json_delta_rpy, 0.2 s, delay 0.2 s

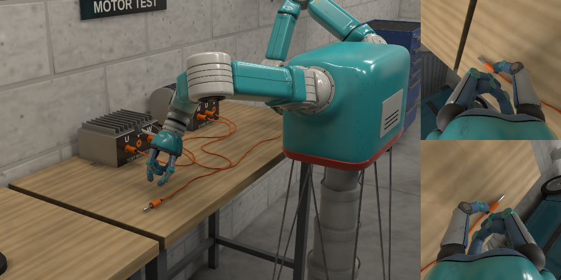R 318 -223 61, -2 -53 -85, -99 -12 9, 30, tips 0 -14 121, -12 0 96, 0 30 123, 17 0 76. L 310 523 64, 5 54 -84, 96 -27 -11, 30, tips 0 14 121, -12 0 96, 0 -30 123, 17 0 76. Base. Camera -494 1421 600, 54 -77 -34, -82 -58 1

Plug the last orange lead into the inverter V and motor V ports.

{"right": {"position": {"x": -1.8, "y": -1.9, "z": -5.5}, "rotation": {"roll": 0.0, "pitch": -0.2, "yaw": -2.5}}, "left": {"position": {"x": -2.6, "y": 1.3, "z": -6.0}, "rotation": {"roll": 0.1, "pitch": 0.3, "yaw": 2.0}}}
